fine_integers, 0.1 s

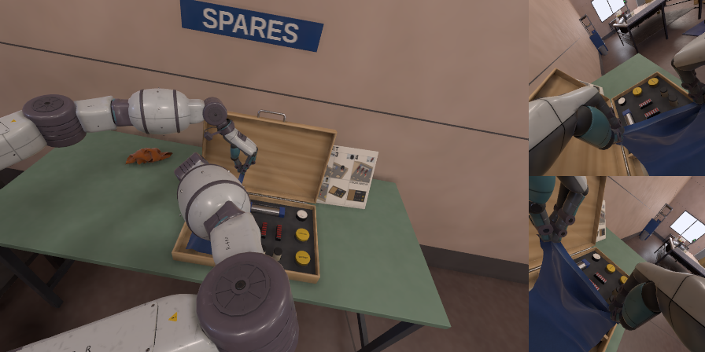R 751 -261 229, -1 0 -100, 61 -79 -1, 0, tips 20 47 153, 30 59 154, 8 58 153. L 931 -166 274, -1 0 -100, -48 88 1, 0, tips 21 -52 153, 30 -63 155, 5 -58 153. Base. Camera 296 -562 928, 67 31 -67, 52 -84 13
75066,-26070,22879,-29687,-10192,147,0,2018,4722,15278,3005,5851,15358,794,5773,15322,93081,-16558,27379,7799,-30353,-85,0,2142,-5166,15324,3003,-6337,15516,509,-5775,15296,0,0,0

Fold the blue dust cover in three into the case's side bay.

75042,-26028,23066,-29733,-10200,55,45,2670,8398,13535,2783,3492,14170,667,4826,14707,93150,-16478,27679,7834,-30489,79,0,2661,-8941,13456,2828,-3635,14208,753,-4788,14693,8,-14,-2
